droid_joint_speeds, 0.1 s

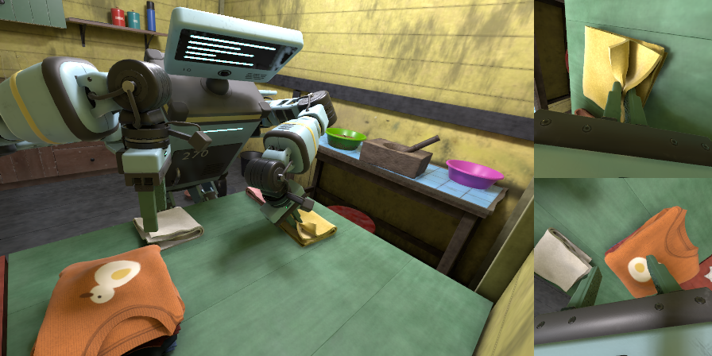R joints 134 60 -76 111 98 -105 -8, 489 -313 941, 10 0 -100, 86 -50 8, 67. L joints 142 -6 -117 77 102 -103 71, 516 47 813, 4 61 -79, -6 -79 -61, 7. Torso joints 270. Base. Camera 888 -439 1203, -66 63 -41, 65 75 12

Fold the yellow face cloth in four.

[0.00, 0.00, 0.00, 0.00, 0.00, 0.00, 0.00, 0.39, -0.03, -0.06, 0.01, -0.08, 0.00, -0.02, -0.01, 0.93, 0.000, 0.000, 0.000, 0.00]
